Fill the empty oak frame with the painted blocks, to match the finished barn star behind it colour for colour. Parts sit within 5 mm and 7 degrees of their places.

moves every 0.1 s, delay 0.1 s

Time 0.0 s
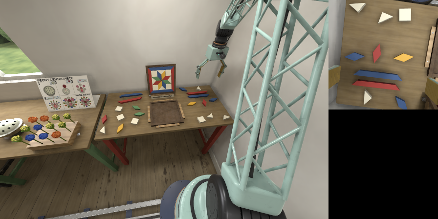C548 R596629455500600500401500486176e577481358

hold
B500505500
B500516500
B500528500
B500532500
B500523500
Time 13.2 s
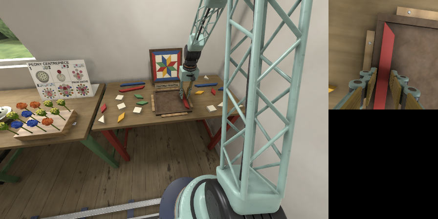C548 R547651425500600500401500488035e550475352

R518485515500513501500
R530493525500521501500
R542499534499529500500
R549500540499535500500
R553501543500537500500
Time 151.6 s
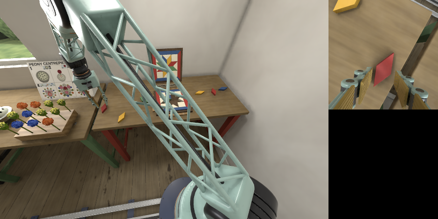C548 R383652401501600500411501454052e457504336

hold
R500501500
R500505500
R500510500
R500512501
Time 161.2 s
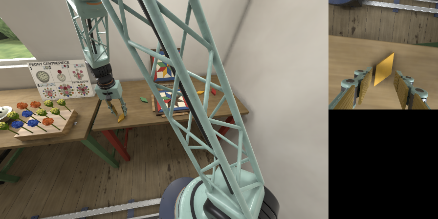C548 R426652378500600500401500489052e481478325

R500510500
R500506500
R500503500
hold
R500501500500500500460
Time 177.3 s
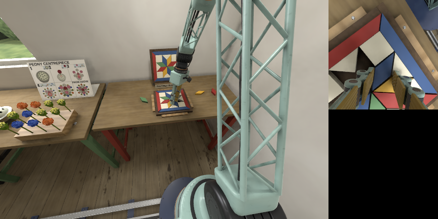C548 R525654412489598486440482422044e543476353

hold
hold
hold
R501500501
R501499502
R501494501
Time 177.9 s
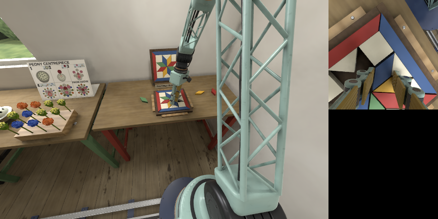C548 R525654412489598486440482422044e543476353

R500489500500500500508
R496483500500499500500
R489482501501498500500
R475486503502497499500
R461494507502494499500
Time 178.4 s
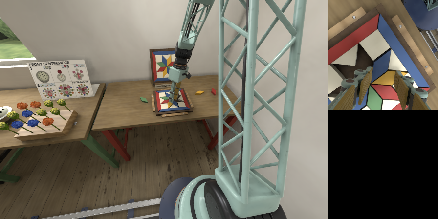C548 R521647412489599487442483420052e542473349

R446499511503492498500
R438500512505491498500
R433500512505490498500
R433501513505489498500
R432503514505489499500
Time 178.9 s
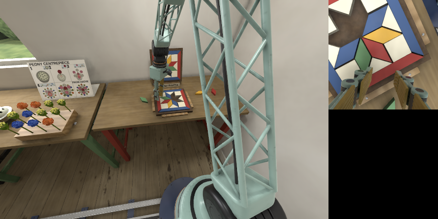C548 R490646418496600492455491411052e523475348

R435506512506490499500
R443511511505492500500
R454512508504493500500
R472511507503496501500
R486508503502498502500
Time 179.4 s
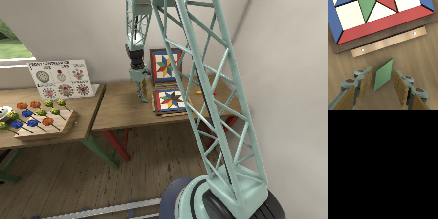C548 R461650423502600498470499405052e502484349

R496505502
hold
hold
hold
R501504500
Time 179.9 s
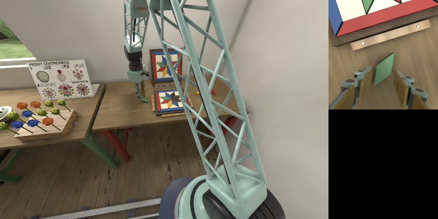C548 R458652424500600500471500404052e500485350

R501509500
R500512500
R499510500
R500506500
R500503500
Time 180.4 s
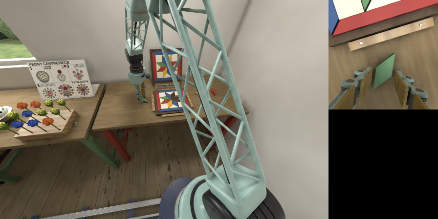C548 R459656424500600500471500404052e499487352

hold
hold
R500500500501500500460
R500500500500500500460
R500500500500500500460
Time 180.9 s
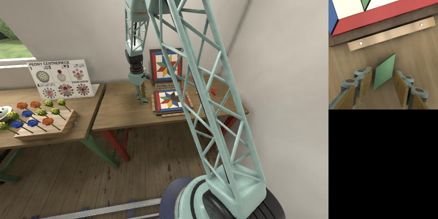C548 R459657424500600500471500404049e499487352

R500500500500500500460
R500500500500500500490
R500500500500500500490
R500500500500500500490
hold
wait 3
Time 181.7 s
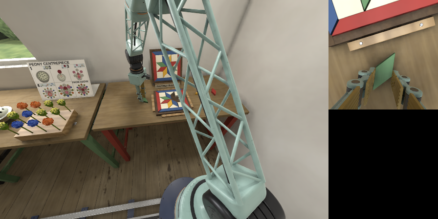C548 R459657424500600500471500404037e499487352

R500494500
R500487500
R502479500
R505477499499499500500
R516478499498497500500
R528484498497495499500
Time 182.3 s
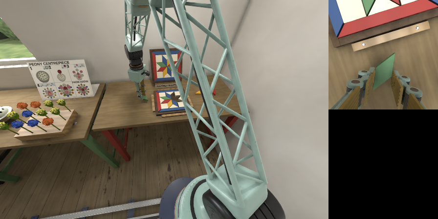C548 R460649424500600500471500404037e501483349

R543492497496493499500
R554497496496491499500
R561500496495490500500
R562500496494489499500
R563500496494489498500
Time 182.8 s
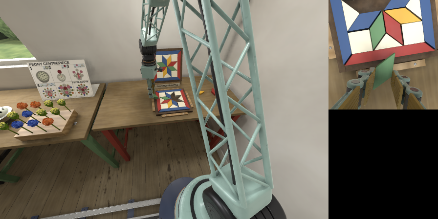C548 R483645422499600495486495401037e516478349

R563501496495489498500
R562502496495489499500
R560503495495490499500
R553506496495491498500
R542507497496493498500
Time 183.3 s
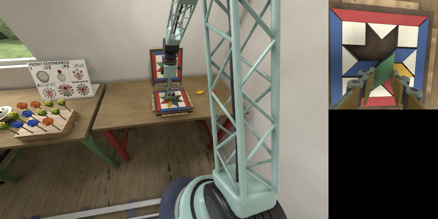C548 R517645420500599486506486401037e534476352

R526507499498495498500
R513505499499497498500
hold
hold
hold
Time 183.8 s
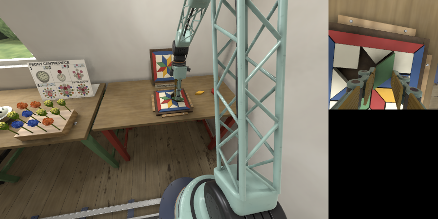C548 R530648419502598482513482403037e540478355

R500502501
R500504500
R500508500499501500500
R500510500
R500511500500500500500
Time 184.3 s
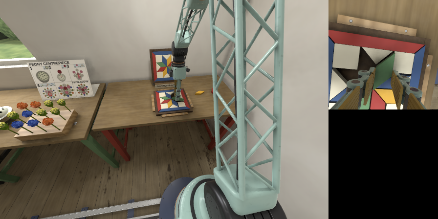C548 R530650419502598482513482403037e539479357

R500510500
R500507500
R500503500
hold
R500501500500500500510
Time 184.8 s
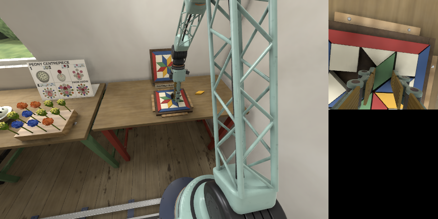C548 R530654419502598481513481403037e539481359

R500500500500500500506
hold
hold
hold
R500500498
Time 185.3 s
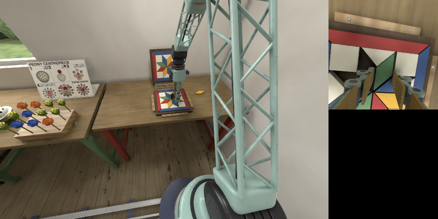C548 R530654419502598482513482403044e539481359

R501500496
R501500496
hold
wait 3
R500499501
R500494501
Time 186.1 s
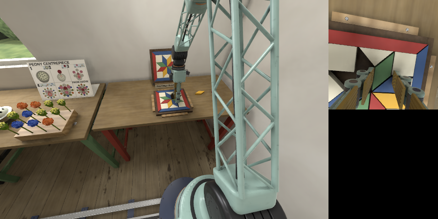C548 R530654418502598482513482403044e539480358

R500489501500500500508
R503484501500502500500
R509482502501504499500
R523486506501509498500
R537492512502515498500
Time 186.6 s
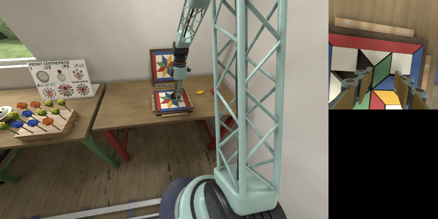C548 R532648418502598482510482402052e541477354

R550499518503521498500
R559500520504524497500
R563501522504526496500
R563501522504526496500
R564500523505527496500
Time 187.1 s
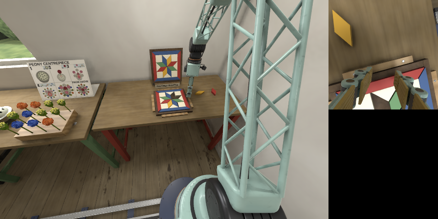C548 R558646428500599487471487405052e557478356

R564500522505527496500
R564500522505526496500
R563501522505526496500
R563504522505526497500
R562506522505526497500
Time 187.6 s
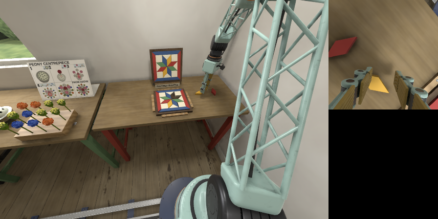C548 R593646440499600494429495430052e577482359

R554511519504523497500
R542512515504518498500
R526512510503511498500
R513508505502505498500
R504505502
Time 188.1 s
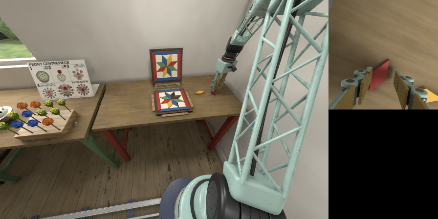C548 R618650448498600499408498461052e591490364

hold
hold
hold
R500505501
R500509501500501499500
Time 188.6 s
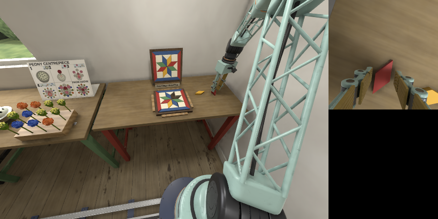C548 R619652449500600500407500462052e592490364

R500512501
R499509500
R500506500
hold
R500501500
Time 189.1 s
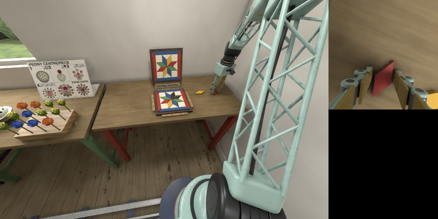C548 R619656449500600500407500463052e592493366

R500500500501500500460
R500500500500500500460
R500499500500500500460
R500501501500500500460
R500500500500500500490
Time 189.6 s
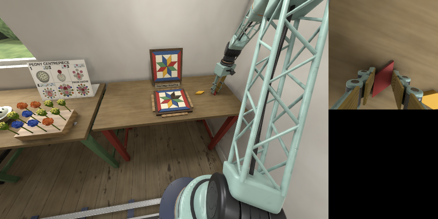C548 R619656449500600500407500463038e592492366

R500500500500500500490
R500500500500500500490
hold
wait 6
R500494500
R500487500
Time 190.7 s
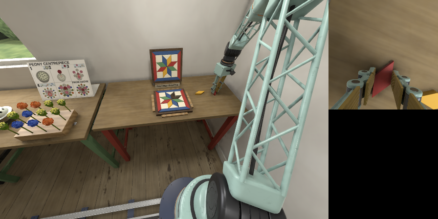C548 R619656449500600500407500463037e592493366

R498480499
R494477498500502500500
R483479496499506500500
R470484493499510499500
R453492489498514498500
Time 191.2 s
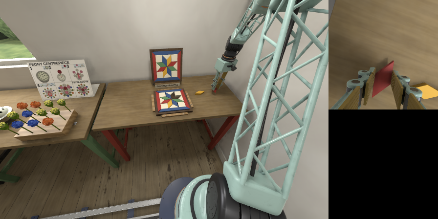C548 R616647448500600501406500467037e589487361

R442497485498518498500
R436500485498520497500
R434500484498521498500
R433499484498522498500
R433500484498522499500
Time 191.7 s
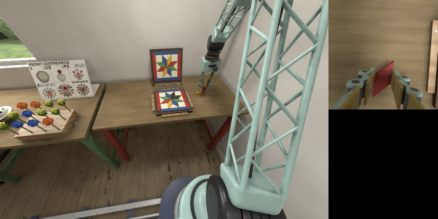C548 R585645441506600498400506500037e569479357

R433501484498521499500
R433500484498521498500
R434501484499521498500
R436503485499521498500
R444506486499518499500
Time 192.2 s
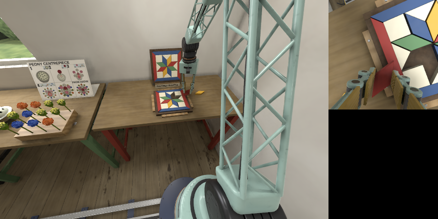C548 R549645432511599494409513540037e547476354

R455507489499514500500
R472506494499509501500
R486504497499505501500
hold
hold
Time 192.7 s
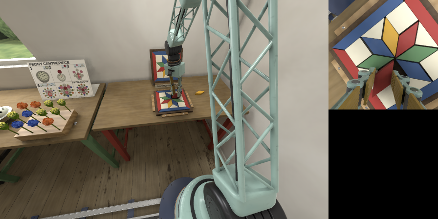C548 R529647427513599491421516559037e534478355

R501500501
hold
hold
R500502500
R500504500
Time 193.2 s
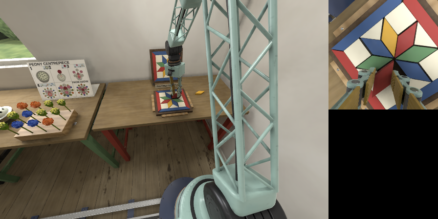C548 R529648427512599491421515560037e535478355

R500508500
R500510500
R500511500501500500500
R500510500
R500506500
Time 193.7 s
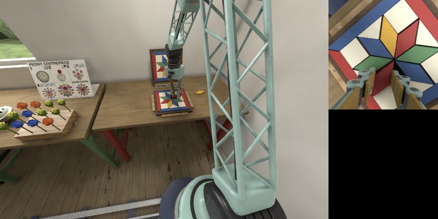C548 R529652427512599491421515560037e534480357

R500503500
R500501499
hold
hold
hold
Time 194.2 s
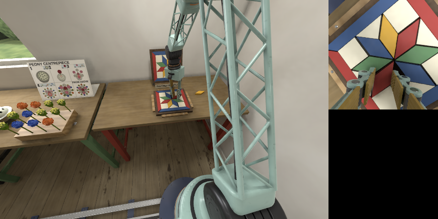C548 R529654427512599491421515560037e534481358

R500500500500500500510
R500500500500500500506
hold
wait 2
R502500499
R503500498
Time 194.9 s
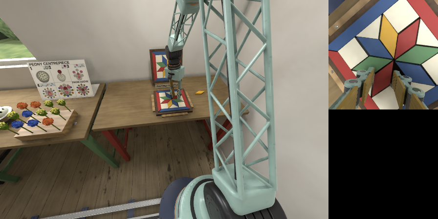C548 R529654427512599491421515560044e534481358

R503500498
hold
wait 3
R499499501
R499494501
R500489501500500500508
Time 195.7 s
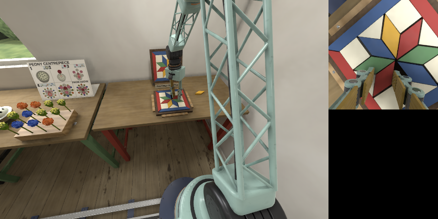C548 R530654426512599491421515560044e534481358

R504484500
R509483502500501500500
R521487506501502501500
R533493512501503502500
R546498517502504503500
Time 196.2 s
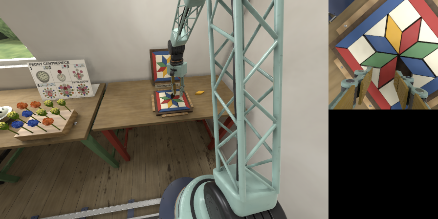C548 R534646428511599492422514561052e538477354

R553500521503504503500
R557500522503504503500
R557501522503505503500
R556503521504505502500
R555506520504505502500
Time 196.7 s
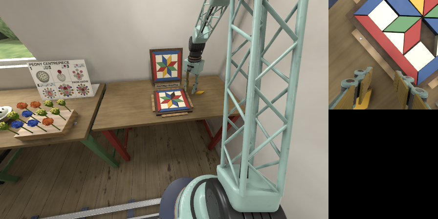C548 R562646438504600495426506567052e557479358

R548510518504504501500
R539512515503503501500
R523511509502502500500
R512509504502501499500
R503504501
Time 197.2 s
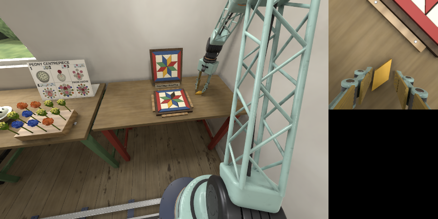C548 R584651447498600499431500572052e572485363

hold
hold
hold
R500505500500501499500
R500509500500502500500
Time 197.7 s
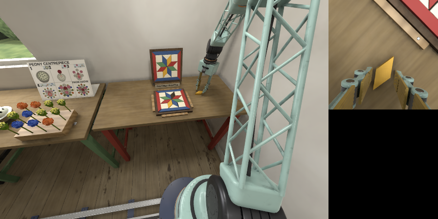C548 R586652447500600500431500573052e573485363

R500511500
R500510500
R500507500
R500503500
hold
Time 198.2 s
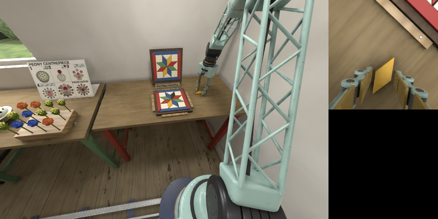C548 R586657447500600500432500574052e573487365

R500500501500500500460
R500500500500500500460
R500500500500500500460
R500500500500500500462
hold
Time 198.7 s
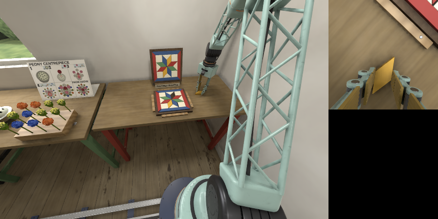C548 R586656447500600500432500574038e573487366

hold
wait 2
R500494500
R499487500
R498479499500499500500
R495477499500498500500
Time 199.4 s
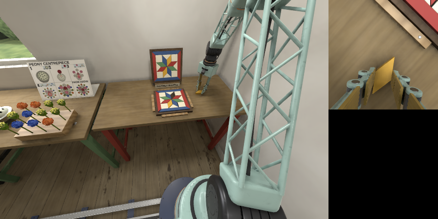C548 R586654447500600500432500574037e573486364

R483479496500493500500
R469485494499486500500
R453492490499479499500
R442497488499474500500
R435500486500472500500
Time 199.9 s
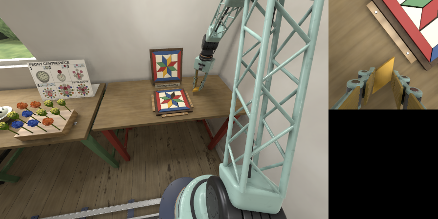C548 R573645445500600500419500558037e564480358

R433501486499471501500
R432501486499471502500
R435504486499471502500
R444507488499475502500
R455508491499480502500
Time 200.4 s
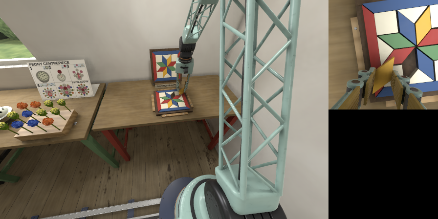C548 R537645437502600501400502508024e544476354

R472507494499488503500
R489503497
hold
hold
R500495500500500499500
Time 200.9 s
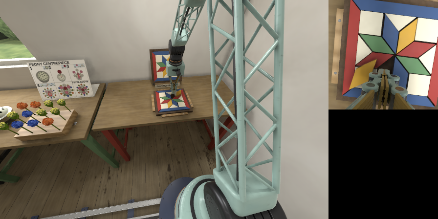C548 R524648434501600500401501488000e537477354

R500489500500500499540
R504484501500502500540
R511484503500505501540
R520490505500511501540
R528497508500514501540
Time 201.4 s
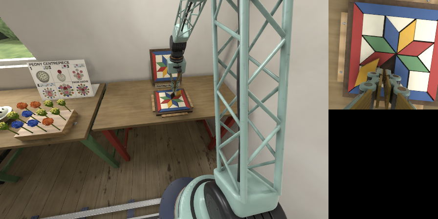C548 R526642434501600501400501491011e539474351

R524504507499512501527
R515505504499508500500
R506503502
hold
hold
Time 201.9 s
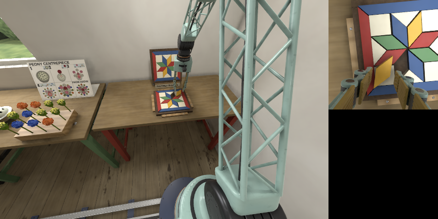C548 R536642437499600499400499509052e545476353

hold
R500503500
R500506500
R500509500
R500509500501500500500
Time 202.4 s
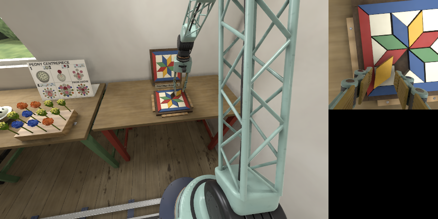C548 R536643437500600500400500509052e545476354

R500509500
R500507500
R500508501
R500509500
R500507500
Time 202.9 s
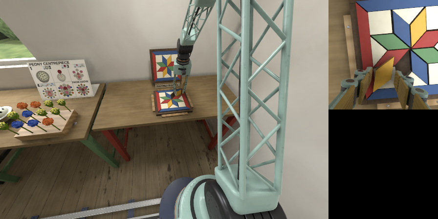C548 R536648437500600500400500509052e544478356

hold
hold
R500500500500500500460
R500501500500500500460
R500501500500500500460
R500500500500500500460
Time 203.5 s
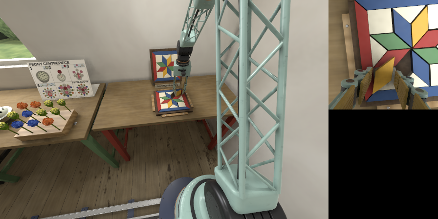C548 R536650437500600500400500509051e544479357

R500500500500500500461
R500500500
hold
hold
R500496500
R499492499
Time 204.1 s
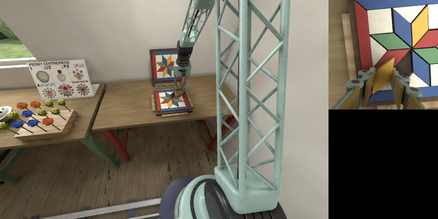C548 R536650437500600500400500509037e544479357

R497487499500499500500
R492486498500496500500
R480492495499490500500
R470502492499485500500
R473510493500486500500
